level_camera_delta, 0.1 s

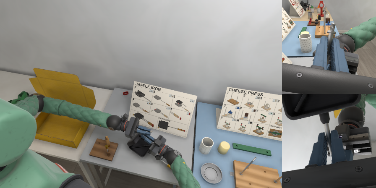R 10 971 605, -79 -14 60, -61 0 -80, 9. L 36 904 584, 95 -2 -32, -31 20 -93, 8. Base. Camera 1136, 0 72 70, 100 1 0

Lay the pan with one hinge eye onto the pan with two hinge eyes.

R500500499500500500530 L500500500500500500492
